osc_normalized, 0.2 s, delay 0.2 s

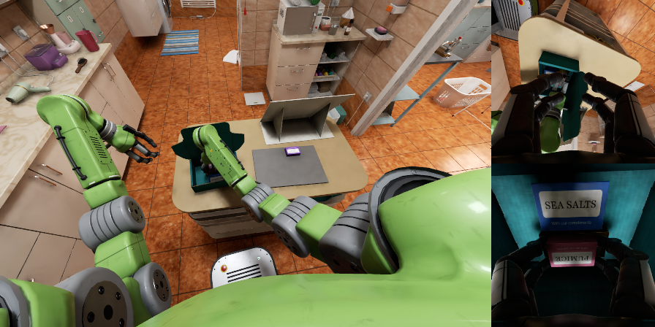R 564 26 898, 10 0 -99, 2 100 0, 67, tips 19 -43 147, 18 40 146, -18 40 147, -18 -43 147. L 561 246 1097, 10 -38 -92, 96 27 -1, 29, tips 19 23 146, 18 -23 147, -18 -23 146, -18 23 146. Base. Head -14 57. Camera 103 -15 1605, 53 -13 -84, -24 -97 0

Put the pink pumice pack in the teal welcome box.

[0.000, 0.000, 0.000, 0.000, 0.000, 0.000, -0.27, 0.000, -0.013, 0.000, 0.000, 0.033, 0.000, 0.000, 0.033, 0.000, 0.000, -0.021, 0.000, 0.000, 0.000, 0.000, 0.000, 0.000, 0.000, 0.53, 0.000, 0.000, 0.000, 0.000, 0.000, 0.000, 0.000, 0.000, 0.000, 0.000, 0.000, 0.000, 0.000, 0.000, 0.000, 0.000, 0.000]
